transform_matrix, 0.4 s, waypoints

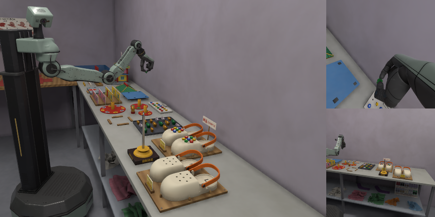R 645 518 262, 0 0 -100, 70 72 0, 4, tips 22 39 129, 25 69 131, 8 54 78, -13 50 69. Base. Camera 944 -1563 667, -7 94 -33, 100 8 4
matrix: -0.716 0.698 0.000 0.645 0.698 0.716 -0.001 0.518 -0.001 -0.001 -1.000 0.262; gripper: 0.004; thumb: 0.022 0.039 0.129; index: 0.025 0.069 0.131; middle: 0.008 0.054 0.078; ring: -0.013 0.050 0.069
base: 0.000 0.000 0.000

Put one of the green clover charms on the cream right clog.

matrix: -0.716 0.698 -0.001 0.645 0.698 0.716 0.000 0.516 0.001 0.000 -1.000 0.263; gripper: 0.000; thumb: 0.022 0.043 0.127; index: 0.024 0.065 0.130
base: 0.000 0.000 -0.101
